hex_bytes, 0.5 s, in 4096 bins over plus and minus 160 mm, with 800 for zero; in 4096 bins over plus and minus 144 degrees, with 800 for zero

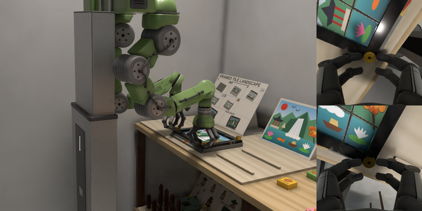R 213 536 1549, 1 100 1, 81 0 -58, 28, tips 19 -22 130, 18 22 131, -18 22 130, -18 -22 131. L 94 536 1798, 0 100 0, -62 0 -79, 28, tips 18 22 130, 18 -22 131, -18 -21 130, -18 22 130. Base. Camera 581, 1 22 97, 100 -3 0

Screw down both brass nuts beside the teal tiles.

7FE800804800800806D9680083F8018007BF8018007BD7FF8008437FF7FE800803800800804D9F8007BE80280083F7FF80083E8078007BD7FF800800800
